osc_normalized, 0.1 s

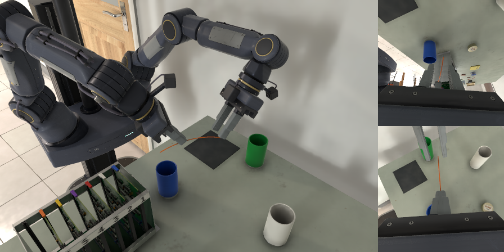R 574 26 1021, 25 54 -80, 93 -37 4, 0. L 610 128 1018, -8 -59 -80, 94 -30 13, 30. Camera 995 -276 1479, -61 48 -63, 62 78 -1

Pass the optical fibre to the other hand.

[0.000, 0.000, 0.000, 0.000, 0.000, 0.000, 1.00, -0.002, -0.022, -0.032, 0.000, 0.000, 0.000, 0.45]
